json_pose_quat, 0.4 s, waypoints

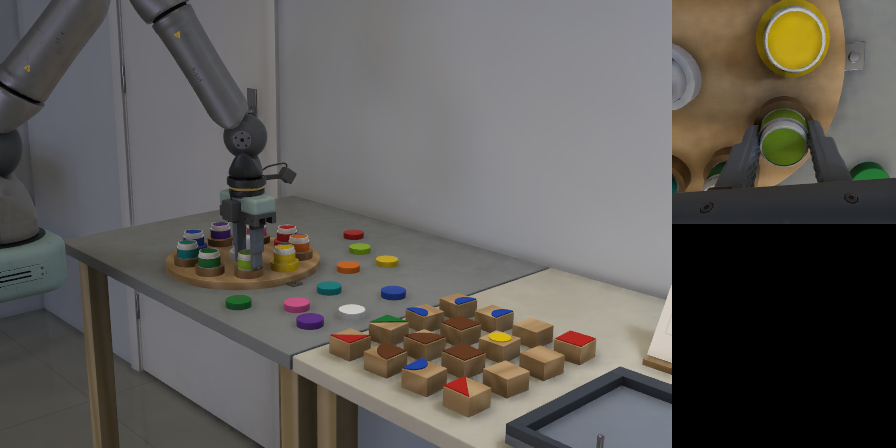R 397 -263 47, 0 0 -100, 0 -100 0, 39. Camera -478 -1511 522, 63 73 -26, 75 -66 0
{"arm": {"position": [0.397, -0.263, 0.047], "rotation": [0.001, 1.000, 0.000, -0.001], "gripper": 0.039}}

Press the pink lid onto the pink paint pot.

{"arm": {"position": [0.396, -0.263, 0.052], "gripper": 0.061}}
